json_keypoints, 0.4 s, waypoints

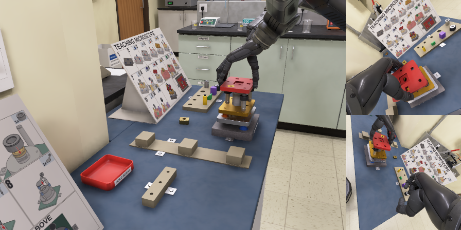R 415 -302 202, 0 0 -100, 71 71 0, 16, tips 17 25 106, 17 69 108, 6 43 74, -10 40 66, -21 39 59. L 427 -3 155, 0 0 -100, -100 4 0, 83, tips 15 1 125, 21 -98 126, 4 -97 125, -12 -97 121, -28 -96 107. Base. Camera 265 906 439, 36 -84 -40, -92 -38 -2
{"right": {"points": [415.3, -301.9, 322.4, 402.0, -315.0, 202.4, 427.7, -289.3, 202.3], "thumb": [17.3, 24.7, 106.4], "index": [17.2, 68.9, 108.1], "middle": [6.4, 43.3, 73.8], "ring": [-10.1, 40.2, 66.1], "little": [-21.5, 39.0, 59.3]}, "left": {"points": [427.4, -3.1, 274.8, 375.6, -1.0, 154.9, 478.9, -5.3, 154.8], "thumb": [14.7, 1.0, 124.6], "index": [21.0, -97.8, 126.2], "middle": [4.0, -96.9, 125.1], "ring": [-12.2, -96.8, 121.4], "little": [-27.6, -95.7, 106.7]}, "base": [0.0, 0.0, 0.000]}

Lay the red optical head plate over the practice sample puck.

{"right": {"points": [415.8, -302.0, 321.7, 403.0, -315.0, 201.7, 428.1, -289.1, 201.6], "thumb": [16.7, 24.6, 106.7], "index": [17.2, 69.0, 108.2], "middle": [6.5, 43.9, 73.4], "ring": [-10.2, 40.5, 65.3], "little": [-21.0, 39.0, 58.6]}, "left": {"points": [427.2, -3.0, 272.8, 382.6, -1.6, 152.8, 471.9, -4.6, 152.8], "thumb": [13.9, -18.3, 124.7], "index": [20.0, -93.8, 127.2], "middle": [3.7, -88.8, 125.2], "ring": [-12.2, -90.7, 122.4], "little": [-27.6, -95.7, 106.9]}, "base": [0.2, -0.7, 0.000]}
